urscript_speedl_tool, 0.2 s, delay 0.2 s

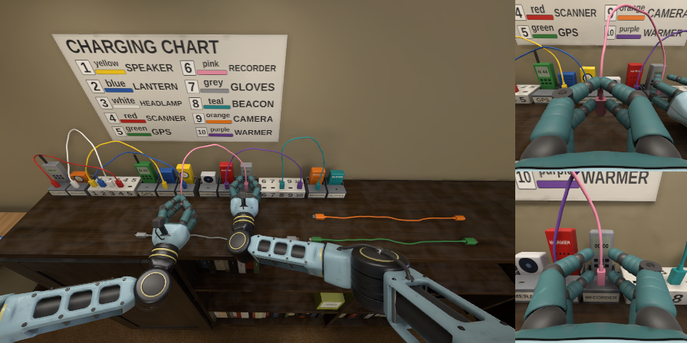R -39 500 478, 0 -3 100, 100 -2 0, 18, tips 19 -17 131, 19 17 131, -19 18 131, -19 -18 131. L -213 463 362, 0 0 100, 100 0 0, 0, tips 18 3 131, 19 -6 132, -19 -13 131, -19 13 131. Base. Head 0 43. Camera 573, 0 68 73, 100 0 0

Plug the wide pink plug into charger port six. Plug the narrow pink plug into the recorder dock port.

speedl(in_tool([0.027, 0.063, -0.167, 0.00, 0.00, 0.00]), a=5) # right
rq_move(213) # right
set_thumb([0.000, 0.000, 0.000]) # right
set_index([0.000, 0.000, 0.000]) # right
set_middle([0.000, 0.000, 0.000]) # right
set_ring([0.000, 0.000, 0.000]) # right
speedl(in_tool([-0.011, 0.171, 0.036, 0.00, 0.04, -0.05]), a=5) # left
rq_move(255) # left
set_thumb([0.000, 0.000, 0.000]) # left
set_index([0.000, 0.000, 0.000]) # left
set_middle([0.000, 0.000, 0.000]) # left
set_ring([0.000, 0.000, 0.000]) # left
set_base([0.000, 0.000, 0.00])
set_head([0.00, 0.00])
